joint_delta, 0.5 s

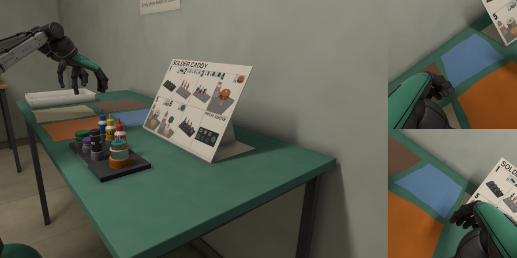R joints 0 13 -15 121 2 -80 28, 437 -150 166, 3 11 -99, 99 -10 1, 67, tips 15 5 124, 21 85 126, 4 89 125, -12 89 122, -28 93 108. L joints 25 28 -44 109 19 -73 42, 463 51 161, -2 -11 -99, -98 18 0, 68, tips 15 -5 124, 21 -88 126, 4 -89 125, -12 -89 122, -28 -95 107. Torso joints 418. Base. Camera 11 -1115 334, 67 68 -30, 71 -70 0

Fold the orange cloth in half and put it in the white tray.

R456500488446474602514476t500519499i500488499m500490499r500491500l500489502 L458497482454454579508482t500492500i500508500m500509500r500509500l500513502
